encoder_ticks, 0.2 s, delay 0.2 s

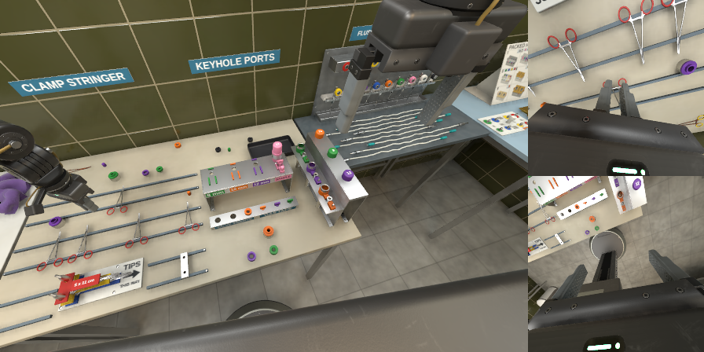R joints 145 34 -89 128 -85 56 -173, 328 -205 523, 0 0 -100, 0 -100 0, 110. L joints 90 56 -109 83 -71 2 96, 520 485 120, 0 0 -100, 38 92 0, 16. Torso joints 823. Base. Camera 125 -11 691, 61 -9 -79, -14 -99 0
3703,2438,1034,3506,1083,2681,80,110,3075,2680,806,2994,1236,2076,3135,16,823,0,0,2048

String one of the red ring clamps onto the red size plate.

3703,2438,1034,3506,1083,2682,81,110,3075,2679,807,2993,1236,2076,3135,78,823,0,0,2048
